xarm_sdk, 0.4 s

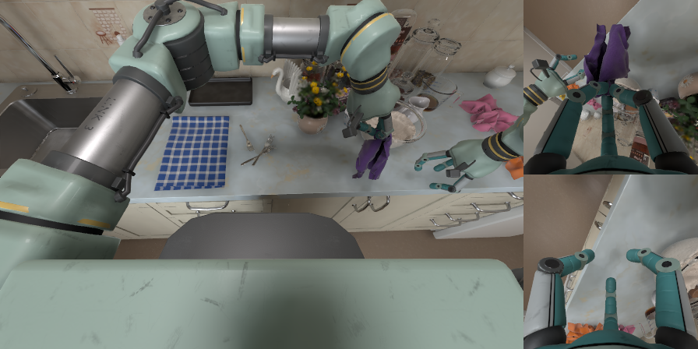R 373 -498 1000, 17 9 -98, 98 0 17, 54, tips 0 -35 147, 30 17 147, -30 18 147. L 419 -283 1130, 0 -52 -85, 15 84 -51, 1, tips 0 4 146, 9 -5 147, -6 -10 143. Base. Head 0 60. Camera 92 -5 1485, 50 0 -87, 0 -100 0
right.set_servo_cartesian([372.6, -497.7, 999.8, 169.9, -5.3, 90.8])
right.set_gripper_position(320)
right.move_thumb(0.0, -35.1, 146.8)
right.move_index(30.1, 17.1, 146.6)
right.move_middle(-29.8, 17.6, 146.9)
left.set_servo_cartesian([418.7, -283.1, 1130.0, -149.0, 4.3, 172.4])
left.set_gripper_position(8)
left.move_thumb(0.0, 4.2, 146.3)
left.move_index(9.1, -5.3, 147.3)
left.move_middle(-5.6, -9.8, 143.3)
base.move(0.0, 0.0, 0.0)
head.move(-0.1, 59.9)

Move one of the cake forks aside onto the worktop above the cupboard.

right.set_servo_cartesian([372.9, -499.5, 999.8, 169.9, -5.4, 90.0])
right.set_gripper_position(323)
right.move_thumb(0.0, -35.1, 146.7)
right.move_index(30.4, 16.5, 146.5)
right.move_middle(-29.7, 17.6, 147.0)
left.set_servo_cartesian([417.5, -284.9, 1130.2, -148.4, 4.2, 173.0])
left.set_gripper_position(267)
left.move_thumb(0.0, -28.5, 120.1)
left.move_index(-31.0, 18.2, 105.6)
left.move_middle(24.0, 13.8, 112.3)
base.move(-0.1, 0.0, 0.0)
